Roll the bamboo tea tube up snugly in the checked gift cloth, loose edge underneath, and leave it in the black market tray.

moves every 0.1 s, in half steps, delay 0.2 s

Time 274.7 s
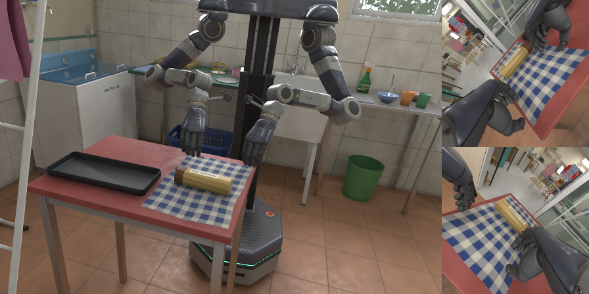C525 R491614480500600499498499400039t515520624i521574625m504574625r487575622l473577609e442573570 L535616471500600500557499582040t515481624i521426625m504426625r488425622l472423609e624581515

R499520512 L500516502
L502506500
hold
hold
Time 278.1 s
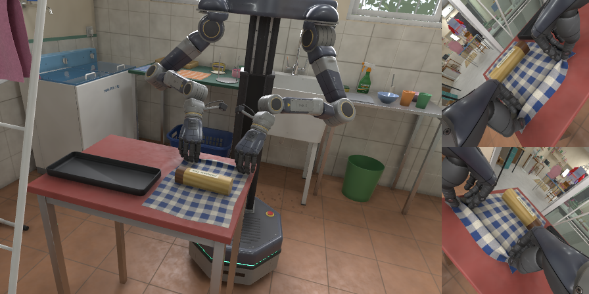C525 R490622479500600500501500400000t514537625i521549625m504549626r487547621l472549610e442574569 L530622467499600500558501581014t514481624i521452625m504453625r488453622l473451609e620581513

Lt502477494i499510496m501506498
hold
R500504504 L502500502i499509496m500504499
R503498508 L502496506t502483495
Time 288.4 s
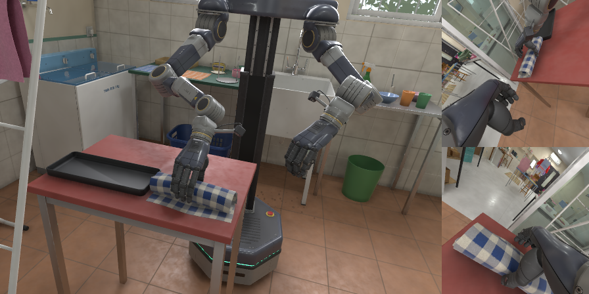C525 R493615420496599487471486405079t515499624i521594625m504594626r487594622l473594607e458564518 L563594425500600500588500547040t515481624i521426625m504425625r487425622l473423609e630560497

R494482476
R492484475
R492486477
R495480482500498500500
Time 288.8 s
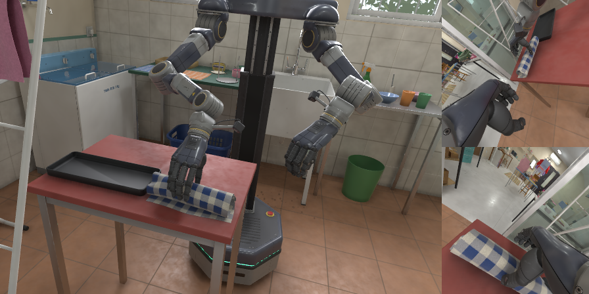C525 R491610414496599486470486405079t515500624i521594625m504594626r487594622l473594607e459560514 L563594425500600500588500547040t515481624i521426625m504425625r487425622l473423609e630560497

R499478492
R507484511500496500500e492492501
R514490527500492500500e485500511
R512496525e489504511
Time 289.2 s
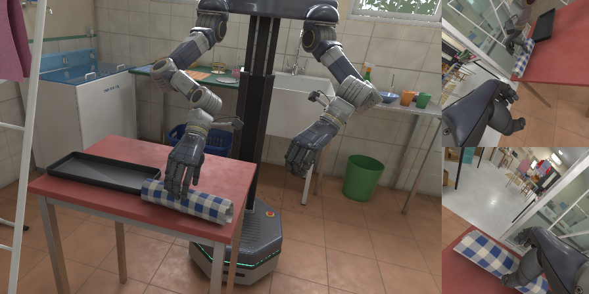C525 R490607411496599487472486405079t515500624i521594625m504594626r487594622l473594607e459558512 L563594425500600500588500547040t515481624i521426625m504425625r487425622l473423609e630560497

R507498515500496500500
hold
hold
hold
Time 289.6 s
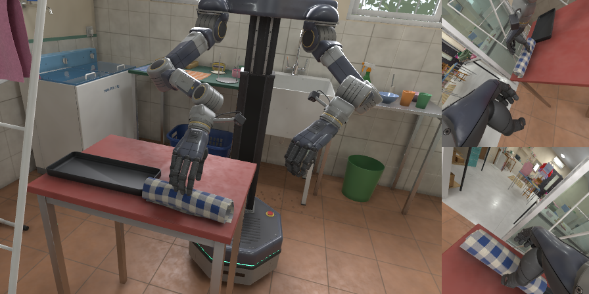C525 R493606415497599487476486404079t515500624i521594625m504594626r487594622l473594607e457559514 L563594425500600500588500547040t515481624i521426625m504425625r487425622l473423609e630560497

hold
hold
hold
hold
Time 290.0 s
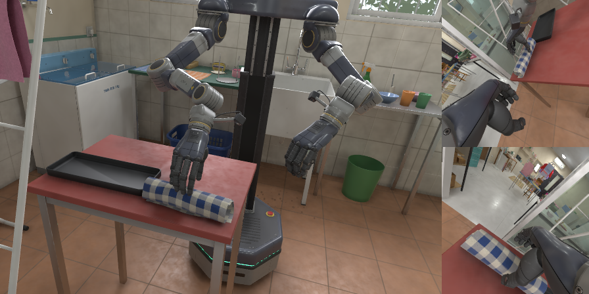C525 R493606415497599487476486404079t515500624i521594625m504594626r487594622l473594607e457559514 L563594425500600500588500547040t515481624i521426625m504425625r487425622l473423609e630560497

hold
hold
hold
hold
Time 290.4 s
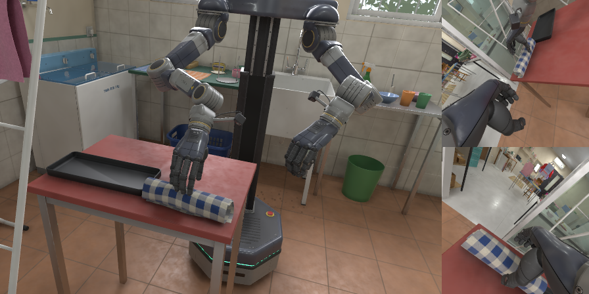C525 R493606415497599487476486404079t515500624i521594625m504594626r487594622l473594607e457559514 L563594425500600500588500547040t515481624i521426625m504425625r487425622l473423609e630560497

hold
hold
hold
hold
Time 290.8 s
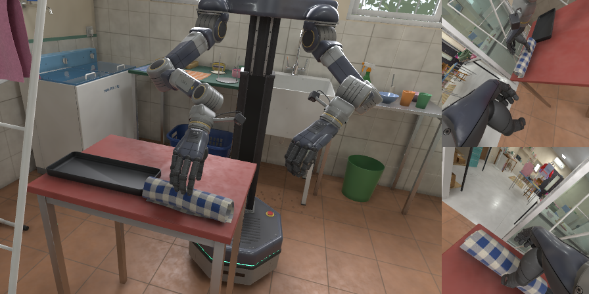C525 R493606415497599487476486404079t515500624i521594625m504594626r487594622l473594607e457559514 L563594425500600500588500547040t515481624i521426625m504425625r487425622l473423609e630560497

hold
hold
hold
hold
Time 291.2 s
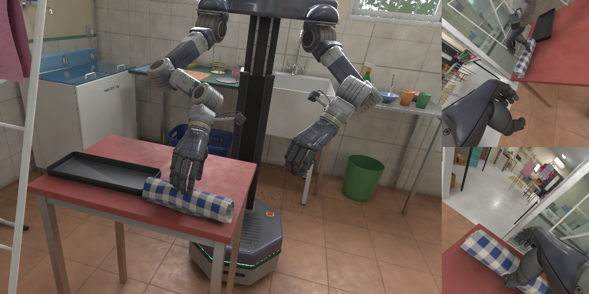C525 R493606415497599487476486404079t515500624i521594625m504594626r487594622l473594607e457559514 L563594425500600500588500547040t515481624i521426625m504425625r487425622l473423609e630560497

hold
hold
R500510504498502500500
R500524504498504500500
